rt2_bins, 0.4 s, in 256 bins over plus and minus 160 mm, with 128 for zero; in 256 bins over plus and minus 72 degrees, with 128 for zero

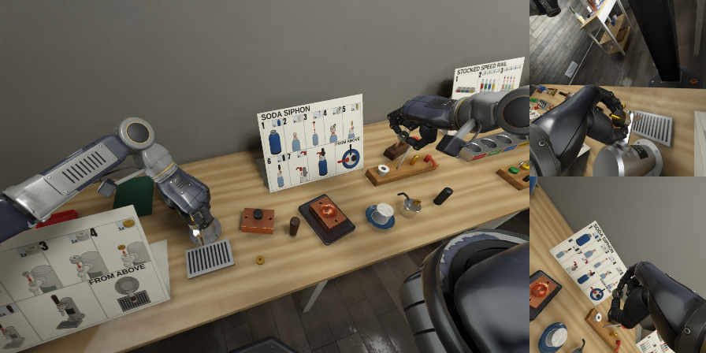R 422 -458 376, 27 -20 -94, 94 27 21, 9, tips 18 29 106, 18 62 108, 6 45 64, -10 42 58, -22 41 52. L 450 54 215, 0 0 -100, 73 68 -1, 32, tips 15 -24 124, 24 -69 125, 6 -71 125, -10 -40 66, -21 -39 60. Base. Head -17 49. Camera 109 -25 725, 63 -20 -75, -30 -95 0

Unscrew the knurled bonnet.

0 128 128 128 128 128 128 241 128 128 128 128 128 128 128 128 128 128 128 128 128 128 128 128 128 128 128 128 115 215 128 126 127 128 128 127 128 130 127 128 128 128 128 128 127 128 128 128 128 128
